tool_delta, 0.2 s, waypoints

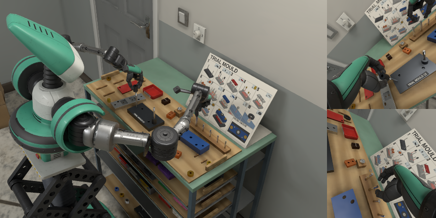R 162 1007 1298, 0 100 2, 22 -2 98, 26, tips 15 26 124, 24 67 125, 7 67 125, -10 40 66, -21 39 60. L -134 962 1439, 0 100 0, -84 0 -53, 15, tips 15 -30 124, 24 -61 125, 7 -60 125, -10 -43 56, -22 -42 51. Base. Camera 1121, 0 61 79, 100 0 0

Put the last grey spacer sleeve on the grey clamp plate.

R500500500500500500501t500499500i500499500m500499500r500501499l501500500 L503501504502500500485t502484495i498509497m500507497r500501501l500500500 B500500500
